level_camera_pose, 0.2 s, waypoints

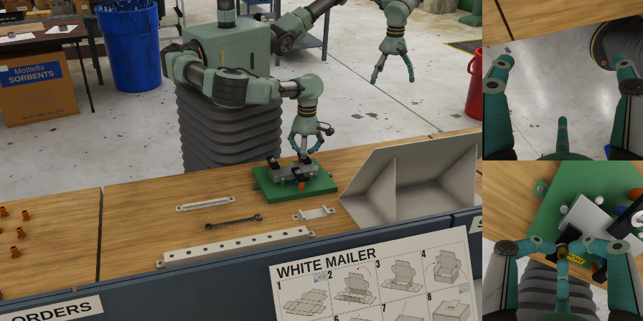R 190 717 1214, 0 100 0, -96 0 -30, 21, tips 0 -19 133, 16 9 133, -16 9 133. L 527 553 1491, 0 100 0, -83 0 -56, 142, tips 0 82 147, 71 -41 147, -71 -41 147. Base. Camera 788, -2 52 86, 100 3 0
R548679553500600500404500470021t500500500i500500500m500500500 L632638623500600500417500444142t500500500i500500500m500500500 B500500500

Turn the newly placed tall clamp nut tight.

R548679553500600500437500423021
